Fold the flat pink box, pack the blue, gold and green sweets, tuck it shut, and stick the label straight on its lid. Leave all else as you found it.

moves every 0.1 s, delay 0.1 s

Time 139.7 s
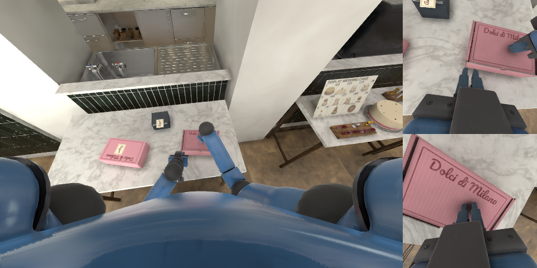C560 R501699352500597526577483562011e539652267 L466690323500577564600500500012e424649217 E500560

R496496503496494499489 L489501510502491492518
R491489508492488498500 L478502521504483484500
R489484512491486498500 L473502524505480481500
R489483512491486498500 L473502524505480481500
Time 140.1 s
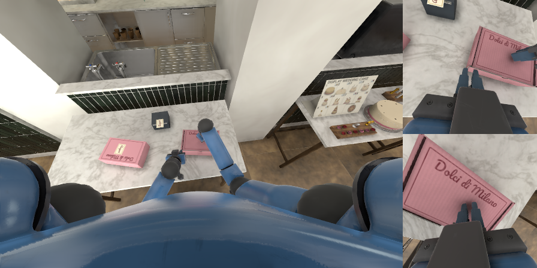C560 R499697354500598520570486570012e536651272 L461690328501575567598488512012e428649216 E500560

R489483511491486498500 L474502523505480482500
R490484510492487498500 L474502522505480482500
R494489506495492499500 L474501523506480482500
L474501523505481482500
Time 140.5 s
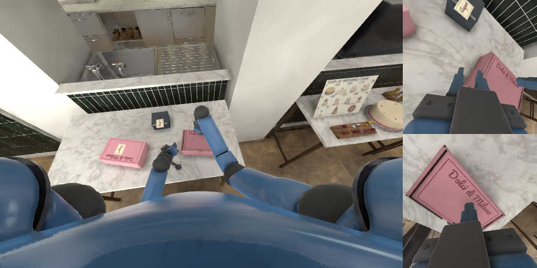C560 R494690358500600507553494584000e530645284 L449691338500569573582459539030e437650216 E500560

L474502522505481482500
L473502522505480482500
L474502523505480482500
L475503524505480482500
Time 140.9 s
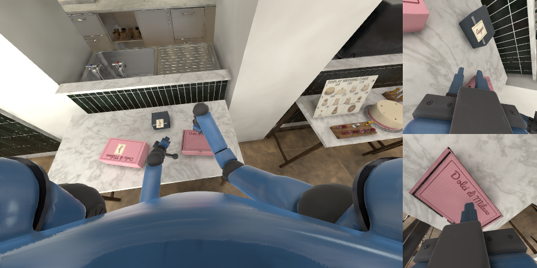C560 R494689359500600505552496586000e530644286 L437692348496563577552435555030e443652223 E500560

L477505526505480481500
L480507527505481482500
L485509528505481482500
L489510527505481483500
